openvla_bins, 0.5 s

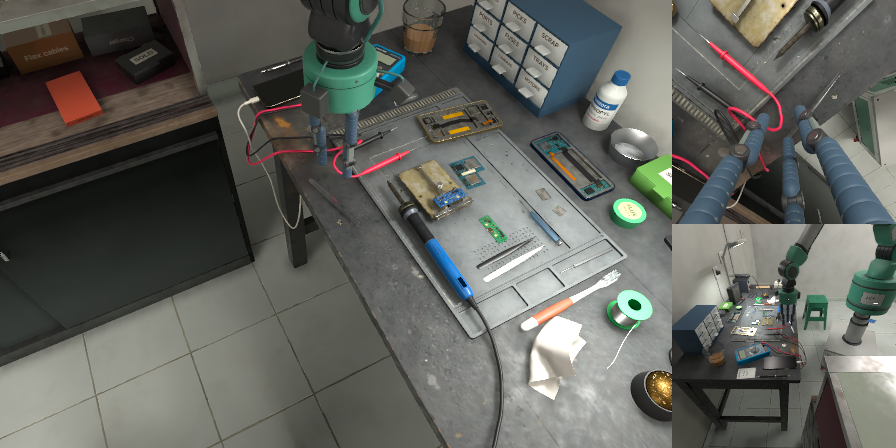R 6 -108 797, 0 58 81, 44 73 -52, 40. Camera 1395, 0 -58 -81

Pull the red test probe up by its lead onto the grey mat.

95 105 66 129 127 129 206
